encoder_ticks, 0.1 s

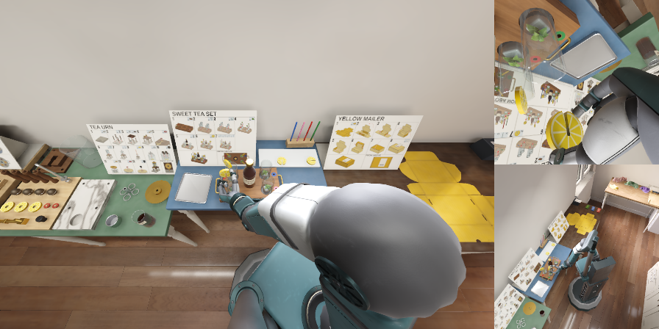R joints -83 22 142 -48 -131, 156 502 213, 56 83 1, -56 38 -74, 32, tips 15 13 124, 15 76 126, 6 44 72. Torso joints 674. Base. Head 44 57. Camera -11 222 792, 38 38 -84, 70 -71 0
1102,2298,3664,1502,555,32,15,13,124,15,76,126,6,44,72,674,0,0,2048,2553,2702

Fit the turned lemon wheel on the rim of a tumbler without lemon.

1090,2397,3649,1411,525,29,15,16,124,15,74,125,6,44,72,674,0,0,2048,2553,2702
